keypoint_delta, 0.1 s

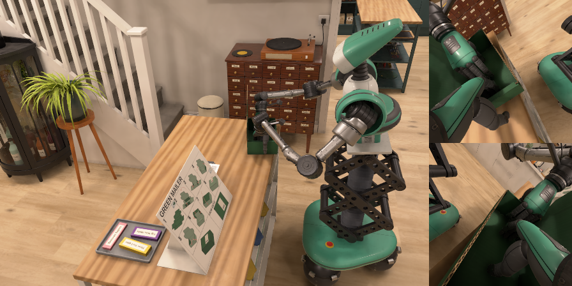R 202 1067 1661, -2 100 -1, -8 -1 -100, 73, tips 15 3 124, 21 91 125, 4 91 125, -13 92 122, -28 92 108. L 192 1053 1516, 3 97 -26, -9 -25 -96, 41, tips 15 -23 123, 21 -79 126, 4 -80 126, -13 -79 122, -27 -73 109. Base. Camera 1884, -4 55 84, 100 6 0

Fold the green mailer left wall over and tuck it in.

R498521501506497509505502500t499498500i500501500m498501502r500500500l499500500 L497502497501503514499496484t500500500i500508499m500506499r500502500l500500500 B500500500
